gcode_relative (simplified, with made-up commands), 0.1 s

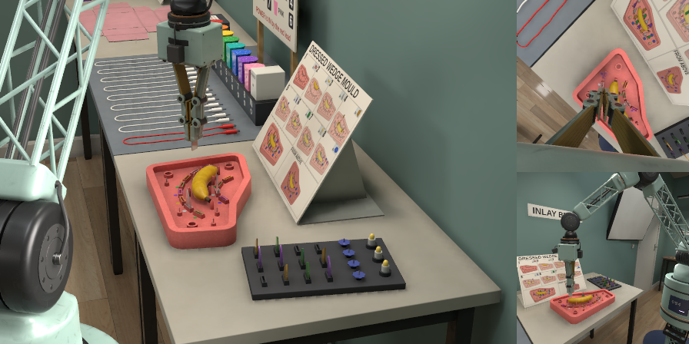R 772 -399 934, -2 0 -100, -75 -66 2, 1. Base. Camera -959 -50 1653, 87 -25 -42, -28 -96 0

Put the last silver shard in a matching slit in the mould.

G91 G1 X0.7 Y-0.1 Z-2.2 A0.0 B0.0 C0.0 S0.0
